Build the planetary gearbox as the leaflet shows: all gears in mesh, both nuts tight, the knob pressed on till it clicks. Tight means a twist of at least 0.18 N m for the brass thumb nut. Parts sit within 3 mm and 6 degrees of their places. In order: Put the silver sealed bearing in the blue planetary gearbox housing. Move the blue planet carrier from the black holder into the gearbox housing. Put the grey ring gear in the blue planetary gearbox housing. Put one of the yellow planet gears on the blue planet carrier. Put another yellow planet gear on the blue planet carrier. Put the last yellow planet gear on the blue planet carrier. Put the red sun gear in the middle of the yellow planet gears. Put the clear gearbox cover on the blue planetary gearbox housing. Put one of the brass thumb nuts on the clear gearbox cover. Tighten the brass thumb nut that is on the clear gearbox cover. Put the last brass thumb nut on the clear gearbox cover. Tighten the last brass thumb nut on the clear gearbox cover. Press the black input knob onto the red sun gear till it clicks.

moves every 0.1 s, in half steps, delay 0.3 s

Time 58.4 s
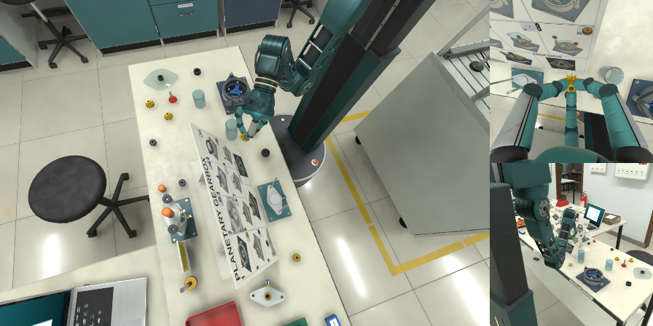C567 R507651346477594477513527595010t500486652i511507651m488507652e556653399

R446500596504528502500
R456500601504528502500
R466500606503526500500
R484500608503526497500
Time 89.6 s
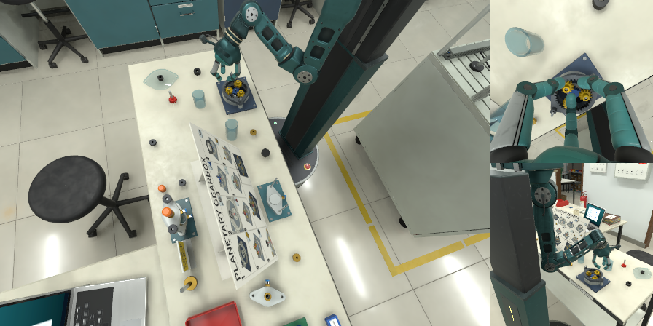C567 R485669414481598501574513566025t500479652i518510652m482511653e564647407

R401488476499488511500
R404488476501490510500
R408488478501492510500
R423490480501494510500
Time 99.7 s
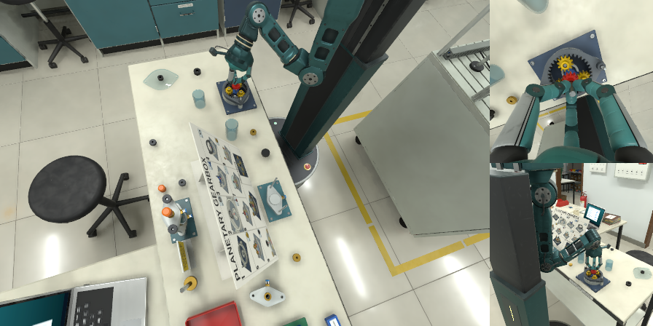C567 R503672412493600505558500582002t500490651i510506652m493504651e571647404

R500516500
R501518501
R501518501
hold
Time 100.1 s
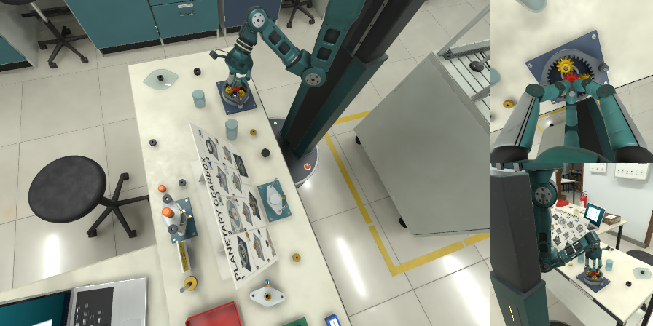C567 R503675412492600505558500581002t500490651i509505652m494504651e573647404

hold
hold
hold
Rt500523485i471483476m528484476
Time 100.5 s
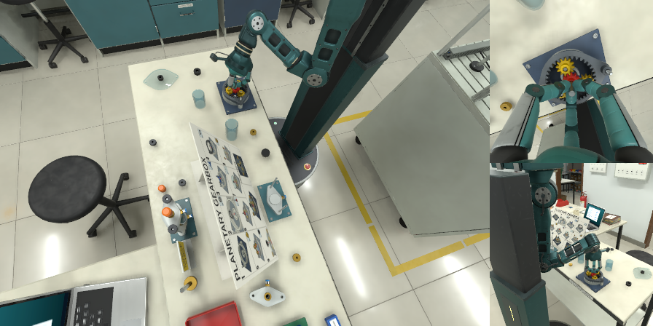C567 R503677412493600505558500581002t500490651i509505652m494504650e574647403

R500498500t500508496i489494494m511494494
Rt500499500i500500501m500500501
R500496500t500499500i501500500m499500500
R500496500t500499499i501500499m499501499
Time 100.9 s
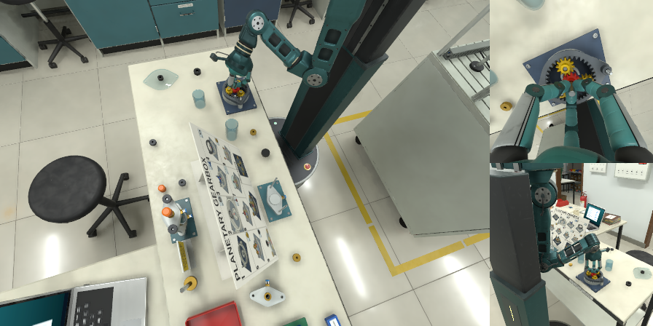C567 R503677412493600505558500581003t500489651i510506652m493504651e574647403

R500496500t500498500i501501499m499501499
R500490500t500495500i504503499m494503499
R500480500t500494500i505503499m492504500
R500464500t500496500i504502500m494504501
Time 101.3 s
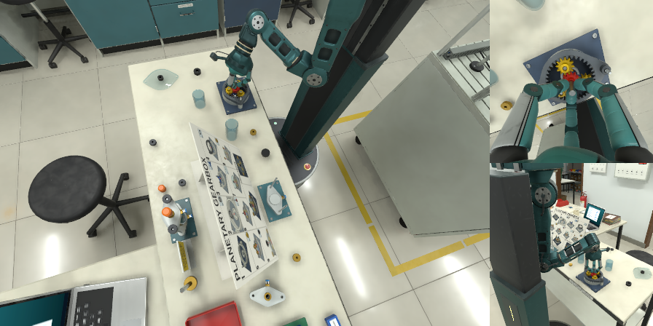C567 R503676412493600505558500581009t500487652i512507653m491505651e573647403

R494452502499502501500
R464450508500508508500
R434458516498516515500t500500501
R411472520496522520500
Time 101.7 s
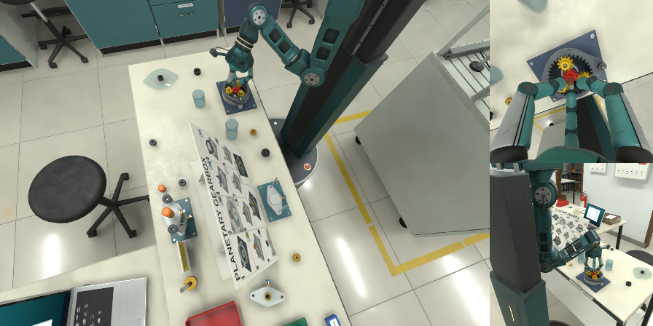C567 R503669412492600505558501581021t500481652i516509652m484509652e570647405

R402482525494526524500
R398488524494528524500
R398490524493530522500
R397492525493530517500
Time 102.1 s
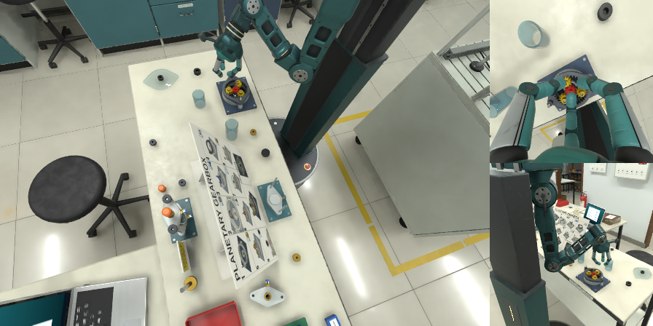C567 R486663416480598504569511572021t500481653i517510652m484509652e560647408

R395492526492532512500
R394492525492530509500
R394492525492530509500
R395492524494528511500
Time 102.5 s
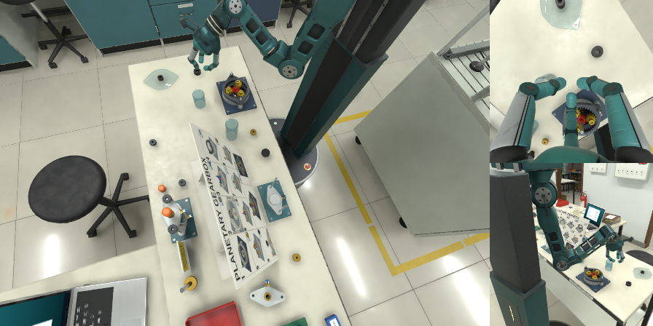C567 R464661421470595504581523555021t500481653i517510652m484509652e548645411

R400490522494524511500
R414492520495518510500
R430494517497514508500
R451498511498508507500
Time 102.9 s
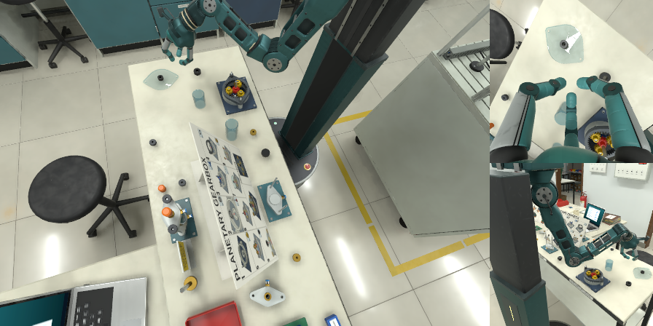C567 R442659426466594506588530537021t500481653i517510652m484509652e534641414

R470498508500504506500
R487500503
hold
hold
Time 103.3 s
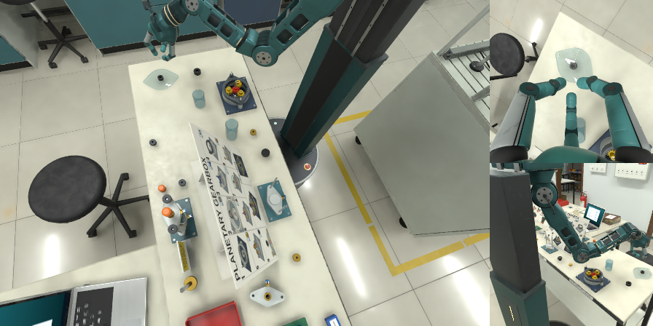C567 R431658429462592506589535530021t500481653i517510652m484509652e527637416

hold
R500504500
R500518500e500518500
R500534500e500536500
R500544500e500546500
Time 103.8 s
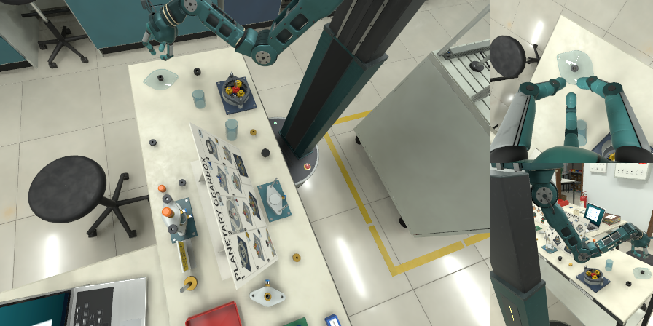C567 R430658429461592506589535530021t500481653i517510652m484509652e527637416

R500540500e499544501
R500530500e499534501
hold
R500502500
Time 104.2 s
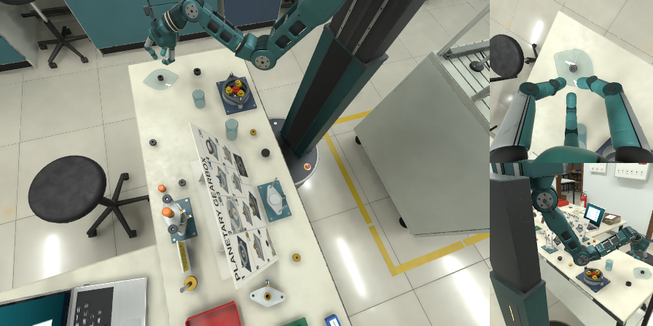C567 R430665429461592506589535530021t500481653i517510652m484509652e527645416

hold
hold
hold
R500500500
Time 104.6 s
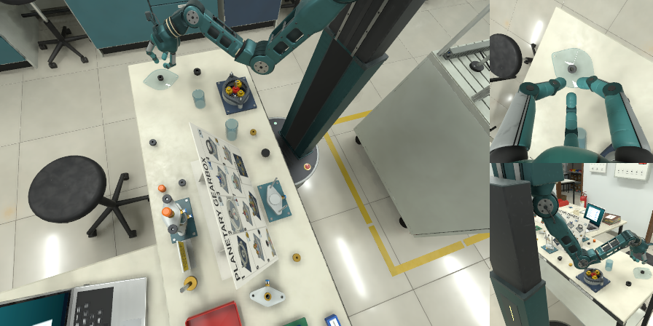C567 R430668429461592506589535530021t500481653i517510652m484509652e527647416

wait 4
R496506501500500497500t500497500i502501501m497502501
R490514501499500493500t500493500i506504501m493504501
R483524502497500487500i506503500
R479532503497500481500
R474538504496500474500t500498500
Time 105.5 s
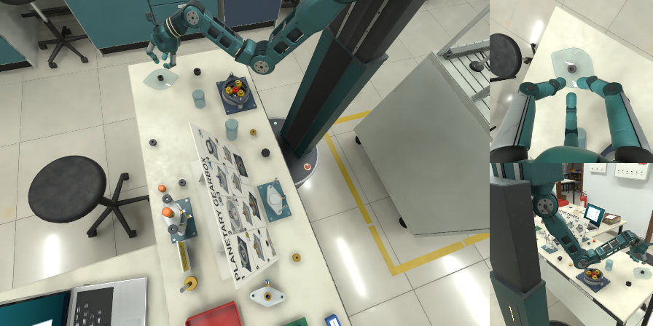C567 R430669429463593506589534530024t500480653i517510653m483510652e525646416

R471542504495500470500
R470544505493500468500
R471546504493500468500
R479550503496500474500
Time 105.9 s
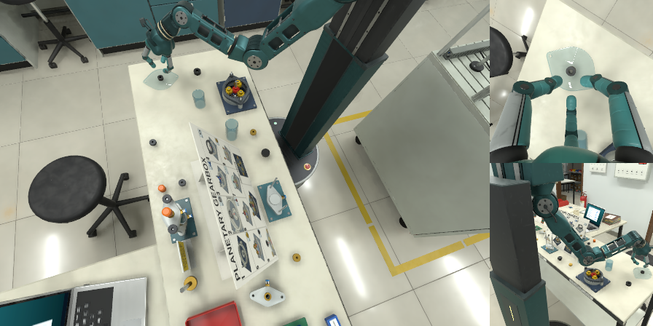C567 R425676430477597504593521529035t500474653i522513652m477513653e515639418

R487550501498500483500
R497542500
R500526500
R503514500
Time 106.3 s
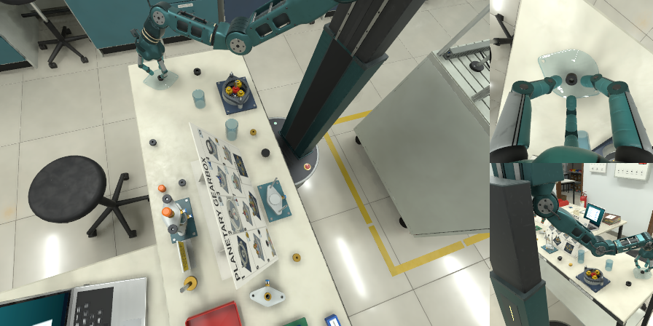C567 R421686430498600500596502529036t500474653i523513652m477513653e502627421

hold
hold
hold
Rt500506500i495497500m505497500
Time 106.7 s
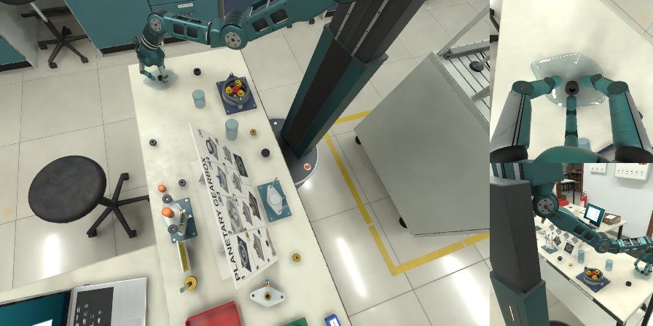C567 R420691430499600500596501529036t500474653i523513652m477513653e502626421

Ri492495500
Rt500506500i496498500
Rt500506500i496497500m505497500
Rt500502499i499499499m502499499
Rt500506497i491495496m509495496
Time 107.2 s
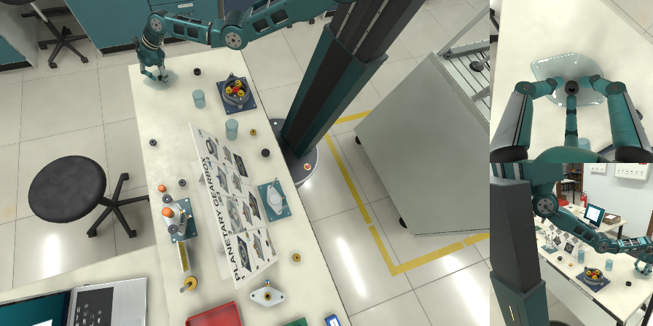C567 R421691430499600500596501529026t500479653i518510653m481511653e502626421

Rt500512493i483490490m517490490
Rt500516492i479488488m521488488
Ri481489488
Rt500509496i487493493m513492493
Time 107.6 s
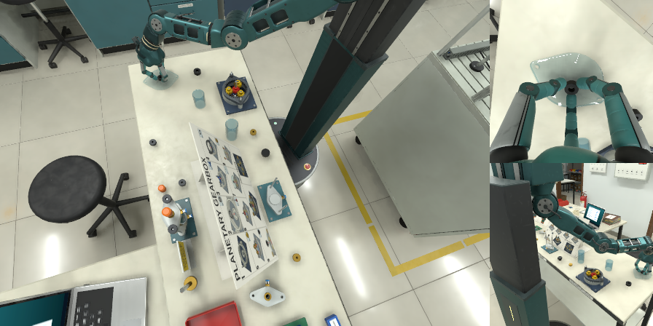C567 R421691430499600500596501529020t500482652i515509652m483510652e502626421

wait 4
R500496500
R500488500
R502476496500498503500
R503466492501492507500
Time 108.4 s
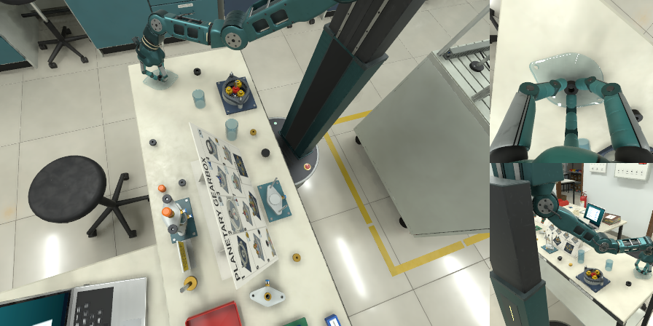C567 R421691430499600500596501529018t500483652i514508651m484509651e502626421

R511466482502484514500
R519474473503478519500t500511495i485491492m515490492
R523484466503476521500t500513493i483490490m517489490
R525490465504472520500t500515492i482489488m519488488
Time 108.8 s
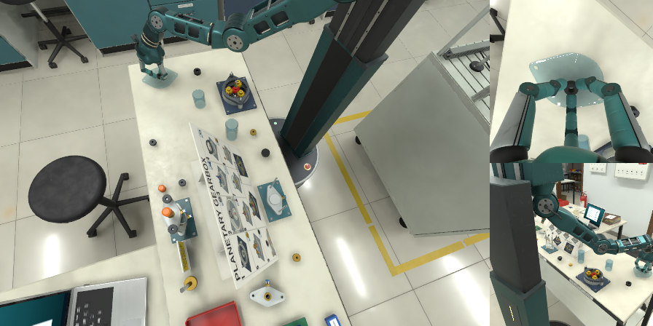C567 R421686429496600500595504532018t500483652i514508651m484509651e506631420

R525496465506470519500m519488488
R525498462506470516500t500514493i482489489m519488489
R525500462506470516500i482489489m519488488
R525502462506470516500i482489489m519488488
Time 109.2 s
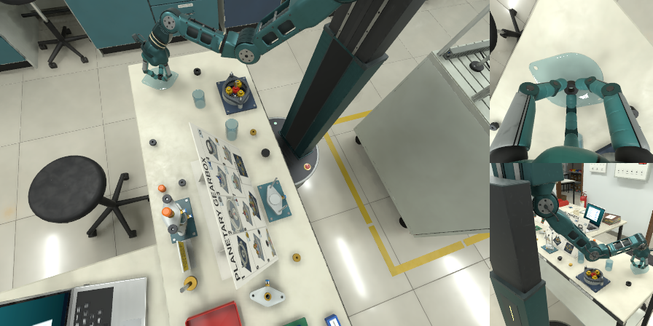C567 R425682422481598501585516550018t500483651i514508651m484509651e516641416

R523502463508474515500i482489489m519487488
R520502466508478512500i482489489m519487488
R516504473505484509500i482489489m519487488
R512506481502490506500i482489489m519487488
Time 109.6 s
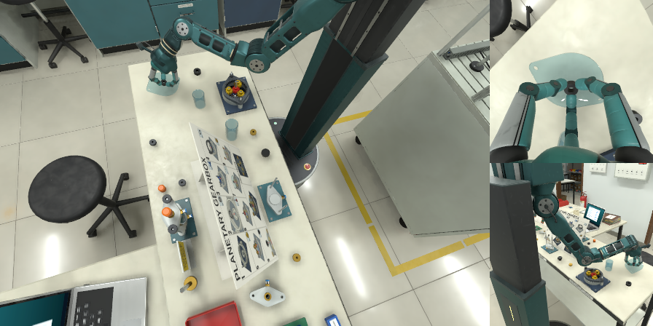C567 R430683414469595501570523567018t500483651i514508651m484509651e525646413

R508504491503494503500i482489489m519487488
Ri482489489m519487488
Ri482489489m519487488
Ri482489489m519487488
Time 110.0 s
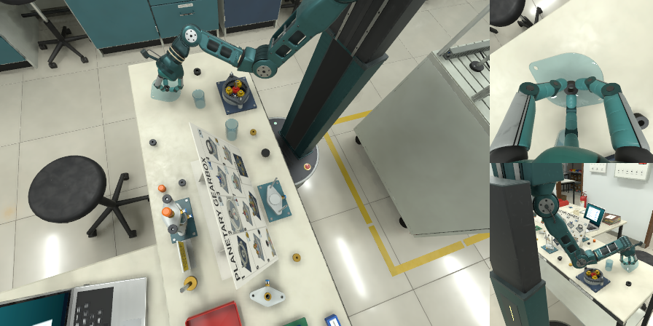C567 R433683409463593501562524575018t500483651i514508651m484509651e529649412

Ri482489489m519487488
R500496500i482489489m519487488
R500488500i482489489m519487488e500488500
R500474500i482489489m519487488e500474500
R500462500i482489489m519487488e500462500
R501452499i482489489m519487488e500458500
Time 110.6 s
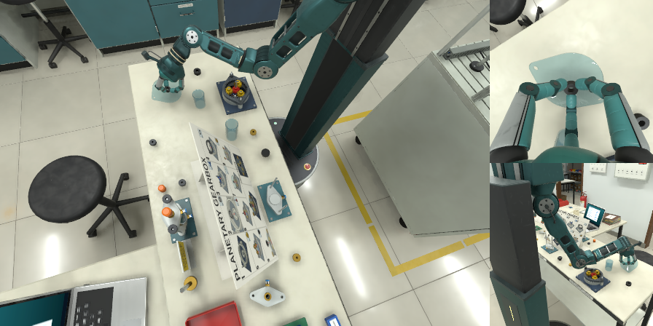C567 R433683409463593501561524576018t500483651i514508651m484509651e529648412

R501446499i482489489m519487488e499456501
R500450500i482489489m519486488e499456501
R500456500i482489489m518486488e499456501
R500458500i482489489m518486488e500456500
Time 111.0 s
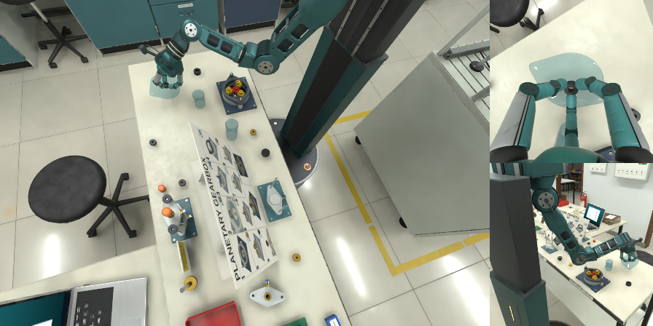C567 R433674409463593501561524576018t500483651i514508651m484509651e529640412

R500456500i482489489m518486488e500456500
R500456500i482489489m518486488e500456500
R500456500i482489489m518486488e500456500
R500454500i482489489m518486488e500456500
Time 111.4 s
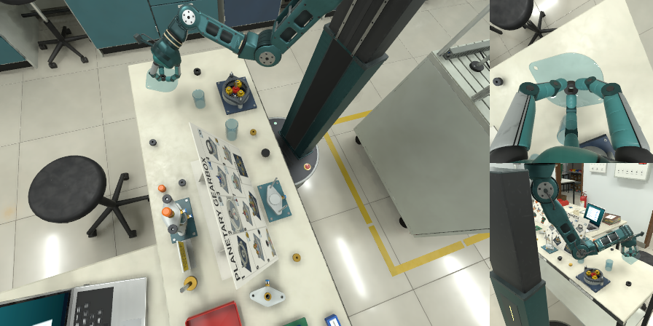C567 R433665409463593501561524576018t500483651i514508651m484509651e529630412

R501456499i482489489m518486488e500456500
R500458500i482489489m518486488e500456500
R500458500i482489489m518486488e500456500
R500456500i482489489m518486488e500456500
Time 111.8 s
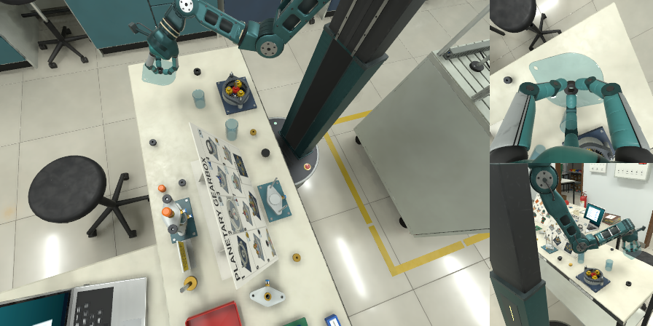C567 R433655409463593501561524576018t500483651i514508651m484509651e529621412

R500458500i482489489m518486488e501456501
R501468499i482489489m518486488e503458500
R501480499i482489489m518486488e503472500
Ri482489489m518485488
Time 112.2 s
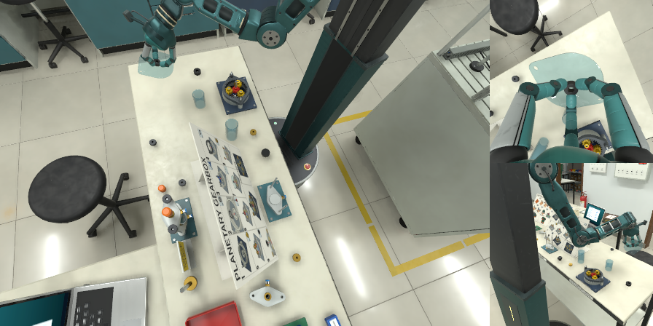C567 R433647409463593501561524576018t500483651i514508651m484509651e529612412

Ri482489489m518485488
Ri482489489m518485488
Ri482489489m518485488
Ri482489489m518485488
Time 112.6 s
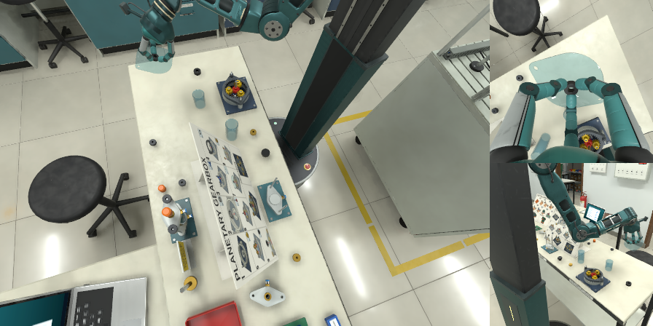C567 R433643409463593501561523576018t500483651i514508651m484509651e529608412

Ri482488489m518485488 B498500499
Ri482488489m518485488 B488500496
Ri482488489m518485488 B474500491
R505496503499500501500i482488489m518485488 B459501486
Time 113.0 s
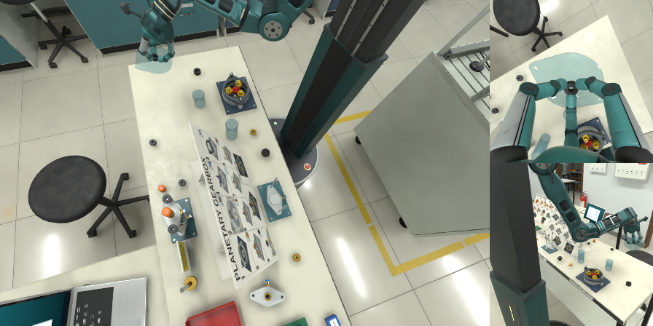C567 R433643409463593501561523576018t500483651i514508651m484509651e529609412

Ri482488489m518485488 B448501482
Ri482488489m518485488 B441501481
Ri482488489m518485488 B439501481
Ri482488489m518485488 B443501481
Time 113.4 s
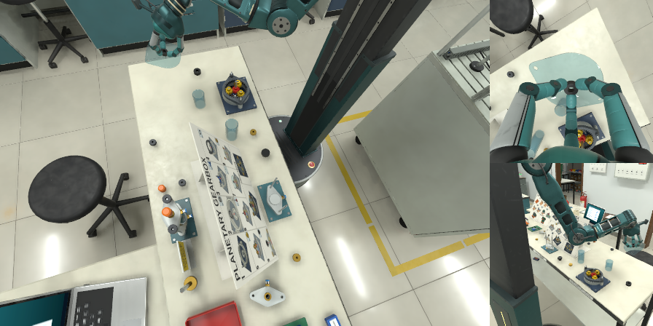C567 R445644422463593502564524573018t500483651i514508651m484509651e542609421

Ri482488489m518485488 B452501484
Ri482488489m518485488 B465500489
Rt499514493i482488489m518484488 B480500494
Rt499514493i482488489m518484488
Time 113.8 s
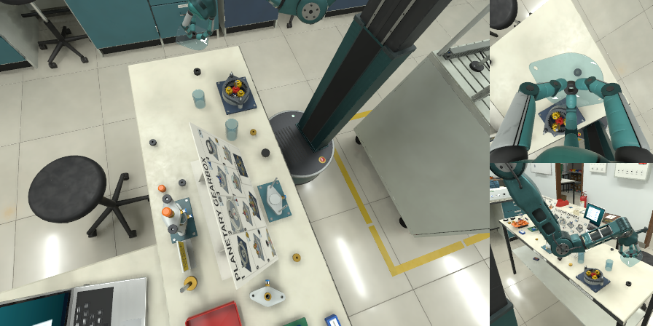C567 R468643441463593504567524570018t500483651i514508651m484509651e563609435

Rt499514493i482488489m518484488
Rt499514493i482488489m518484488
Rt499514493i482488489m518484488
Rt499514493i483488489m518484488
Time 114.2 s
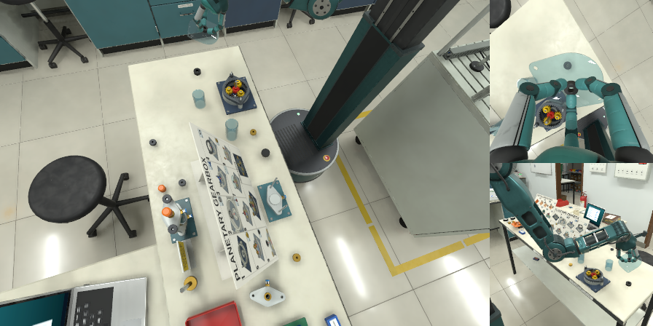C567 R472643445463593504568524569018t500483651i514508651m484509651e568609438

Rt499514493i483488489m518484488
Rt499514493i483488489m518484488
Rt499514493i483488489m518484488
Rt499514493i483488489m518484488
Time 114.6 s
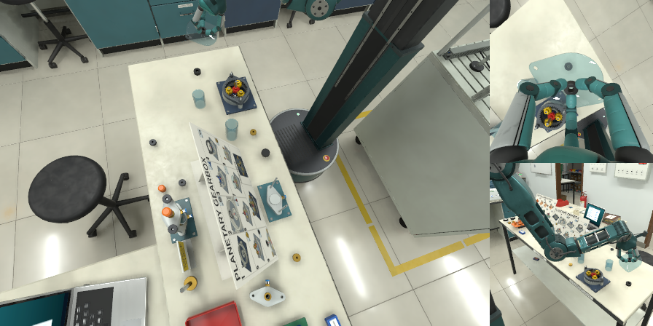C567 R472643445463593504568524569018t500483651i514508651m484509651e567609438

Rt499514493i483488489m518484488
Rt499514493i483488489m518484488
R507502495501498499500t499514493i483488489m518484488
R512506490503492497500t499514493i483488489m518484487
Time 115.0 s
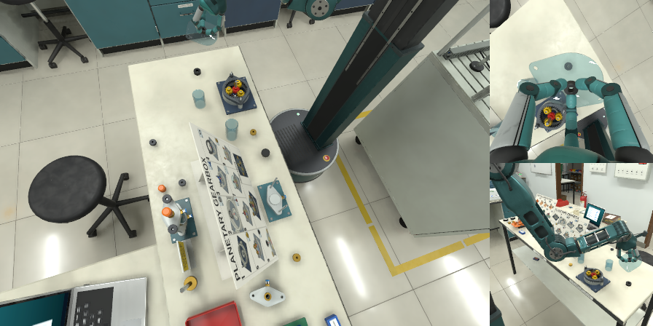C567 R472643444463593504568524569018t500483651i514508651m484509651e567609438

R519512479504486496500t499514493i483488489m518484487
R524518471505480494500t499514493i483488489m518484487
R530524465508474491500t499514493i483488489m518484488
R534524463509468490500t499514493i483488489m517484488
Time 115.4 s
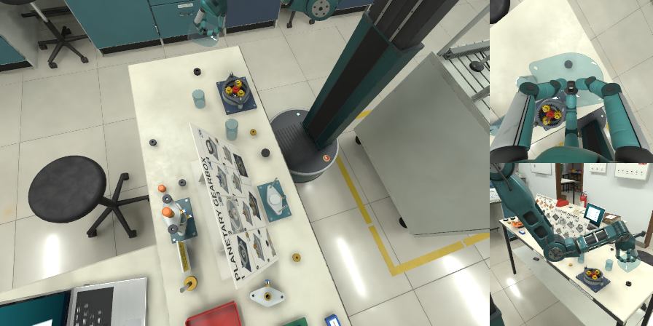C567 R474645442464593504565522573018t500483651i514508651m484509651e568609437

R535522462508464491500t499514493i483488489m517484488
R532522465508462491500t499514493i483488489m517484488
R531522466510462493500t499514493i483488489m517484488
R530522468508464494500t499514493i483488489m517484488
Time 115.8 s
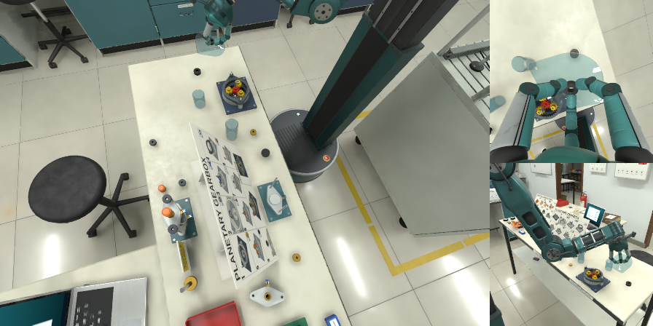C567 R481650435469595503549513586018t500483651i514508651m484509651e570610435

R530522468507464493500t499514493i483488489m517484488
R528520469507464490500t499514493i483488489m517484488
R526518469507464487500t499514493i483488489m517484488
R526518469505464486500t499514493i483488489m517484487
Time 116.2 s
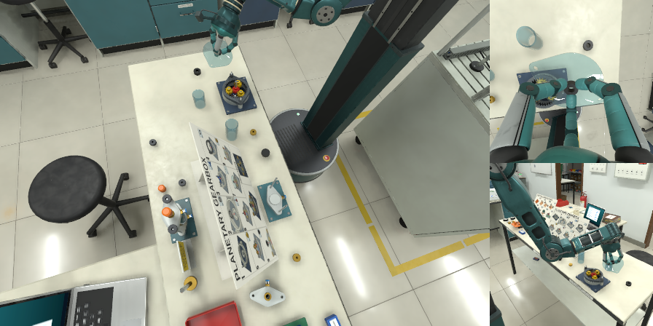C567 R487655428473596501524505597018t500483651i514508651m484509651e571611434

R526520469505466483500t499514493i483488489m517484487
R527520468505466483500t499514493i483488489m517484488
R527520468503466481500t499514493i483488489m517484488
R530520468502468483500t499514493i483488489m517484488
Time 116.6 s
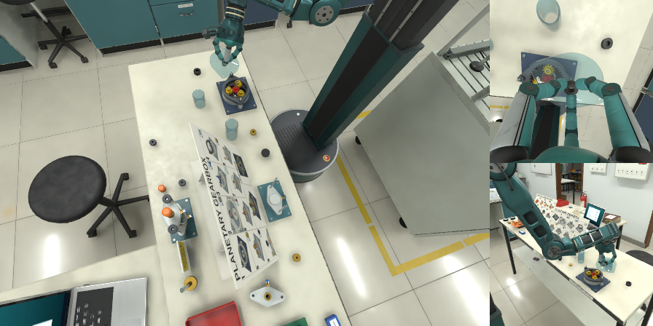C567 R493659421483599500499500600018t500483651i514508651m484509651e568609432

R527518471501472484500t499514493i483488489m517484488
R524518473501476487500t499514493i483488489m517484488
R518512481501484490500t499514493i483488489m517484488
R512508487500490494500t499514493i483488489m517484488
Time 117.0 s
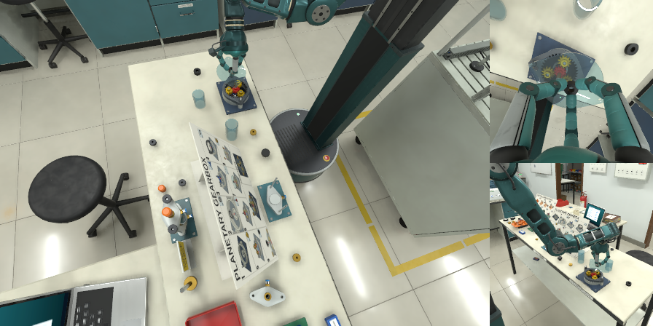C567 R499663415495600499476499597018t500483651i514508651m484509651e564607430

Rt499514493i483488489m517483488
Rt499514493i483488489m517483488
R500500500500500500500t499514493i483488489m517483488
Rt499514493i483488489m517483488
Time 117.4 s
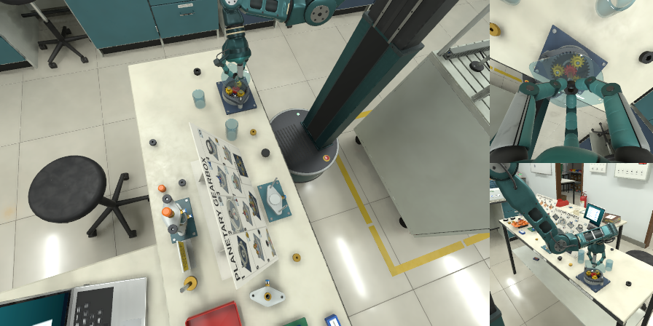C567 R502665412500600499468500595018t500483651i514508651m484509651e563607428

Rt499514493i484488489m517483488
Rt499515493i484488489m517483488
Rt499515493i484488489m517483488
R500498500t499515493i484488490m517483488
Rt499515493i484488490m517483488
R500500500t499515492i484488489m517483488
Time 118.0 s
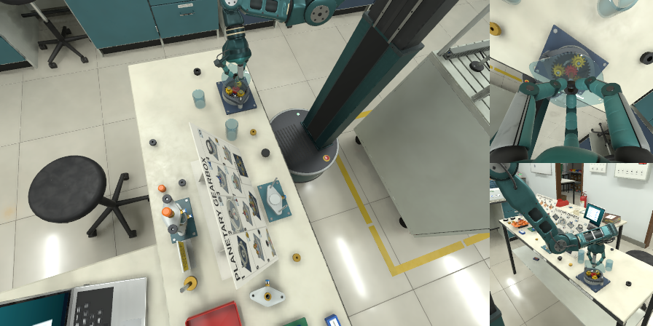C567 R502665412500600499468500595018t500483651i514508651m484509651e563607428

R501502499500502500500t499515492i484488489m517483488
R500506497500504500500t499515492i484488489m517483488
R500508497500506500500i484488490m517483488
R501510499i484488490m517483488
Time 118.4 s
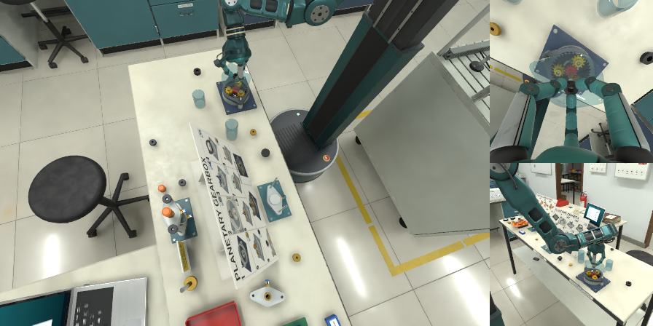C567 R502665412500600499468500595018t500483651i514508651m484509651e563607428

R501514499i484488490m517483488
R500516500i484488490m517483488
R499516501t499515492i484488489m517483488
R500520500t499515492i484488489m517483488
